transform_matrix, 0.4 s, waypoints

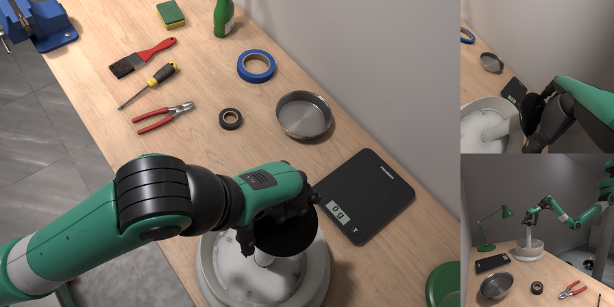R 797 -320 283, 14 -32 -94, 99 0 15, 79, tips 21 -7 154, 22 128 153, 9 56 79. Camera 612 -419 837, 30 38 -87, 82 -58 3
matrix: 0.050 0.989 0.140 0.797 0.948 -0.003 -0.320 -0.320 -0.316 0.149 -0.937 0.283; gripper: 0.079; thumb: 0.021 -0.007 0.154; index: 0.022 0.128 0.153; middle: 0.009 0.056 0.079

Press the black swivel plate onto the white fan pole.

matrix: 0.023 0.998 0.061 0.801 0.947 -0.003 -0.321 -0.320 -0.320 0.066 -0.945 0.279; gripper: 0.063; thumb: 0.022 0.022 0.157; index: 0.023 0.099 0.159
